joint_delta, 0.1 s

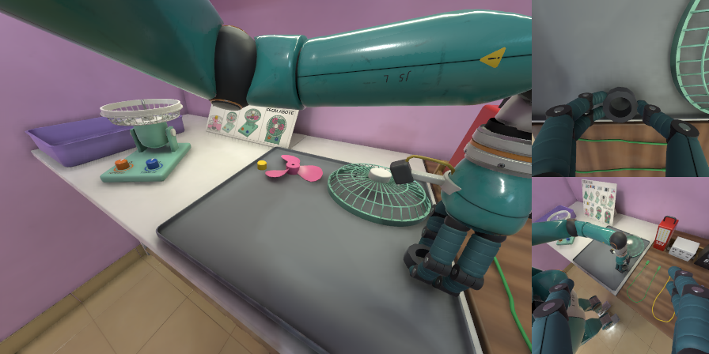R joints 35 90 28 136 123 -74 107, 308 -188 426, 39 63 -67, 79 -60 -11, 126, tips 0 -75 146, 12 74 147, -12 74 147. L joints 71 27 -61 94 -116 95 85, 433 14 34, 0 -1 -100, 98 19 0, 38, tips 0 29 146, 12 -26 147, -12 -26 147. Torso joints 467. Base. Head 46 32. Camera 170 64 258, 59 61 -53, 72 -70 0

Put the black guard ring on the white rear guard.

L509503508509511513505485t500480493i500517495m500515495 B500500500
